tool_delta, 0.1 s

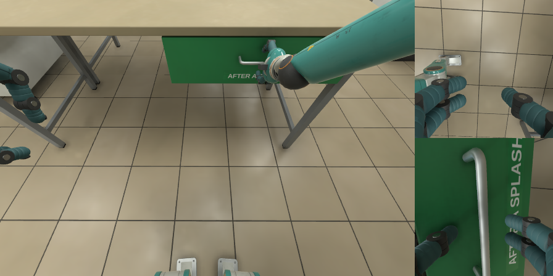R 191 327 515, 0 47 88, 1 88 -47, 54, tips 0 -39 146, 12 32 147, -12 32 147. L -248 176 124, 1 100 1, 0 -1 100, 40, tips 0 29 145, 12 -28 147, -12 -28 147. Base. Head 0 57. Camera 420, 0 84 54, 100 0 0

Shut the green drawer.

R502495504500500500504t500496501i500500499m500500500 L500501500500500500501t500500500i500500500m500500500 B500500500
